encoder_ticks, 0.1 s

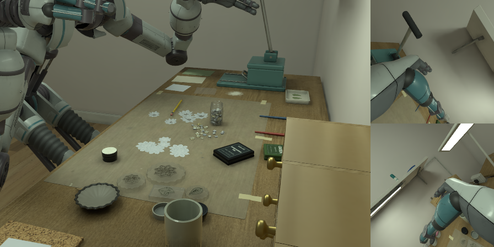R joints 39 38 54 142 52 -76 89, 543 -516 397, 88 46 -14, 48 -87 10, 83, tips 21 -14 152, 22 125 154, 8 55 99. L joints 71 49 -8 141 41 -82 130, 683 209 364, 62 -76 -20, -71 -65 26, 119, tips 21 13 152, 30 -130 154, 6 -130 154. Torso joints 282. Camera 885 -1115 451, -27 88 -39, 96 30 0
2490,2484,2665,3662,2638,1187,3061,83,21,-14,152,22,125,154,8,55,99,2855,2604,1960,3652,2511,1119,3532,119,21,13,152,30,-130,154,6,-130,154,282

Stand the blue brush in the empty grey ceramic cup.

2489,2484,2665,3662,2638,1186,3060,82,21,-14,152,21,124,154,8,55,93,2855,2604,1960,3652,2511,1119,3532,119,21,13,152,30,-130,154,6,-130,154,282
